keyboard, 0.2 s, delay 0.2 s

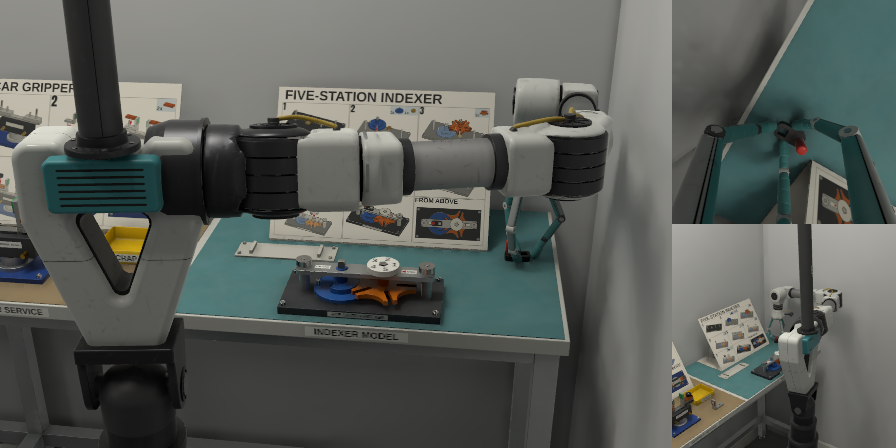R 332 753 1445, 0 100 0, -99 0 12, 25, tips 0 -18 199, 17 10 199, -16 9 199. Base. Camera 766, -1 43 90, 100 2 0

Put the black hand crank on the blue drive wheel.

> a33 r18 s12 x15
